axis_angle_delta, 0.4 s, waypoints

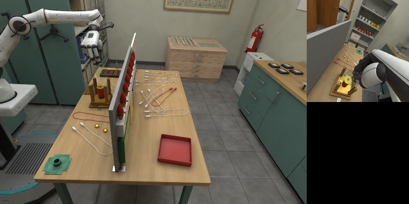R 692 109 287, 15 -10 -98, -18 -98 7, 0, tips 21 56 176, 34 76 178, 9 77 178, -14 60 79, -31 60 72. Base. Camera 993 -990 753, 5 82 -57, 100 -2 6

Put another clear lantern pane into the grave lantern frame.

position: -0.8 0.2 -1.6; rotation: -0.89 0.36 -0.30 0.4; thumb: 0.1 1.4 -0.5; index: -0.2 -0.8 -0.3; middle: -0.1 -0.7 -0.3; ring: 0.0 0.0 0.0; little: 0.1 0.0 0.0
base: 0.0 0.0 0.0
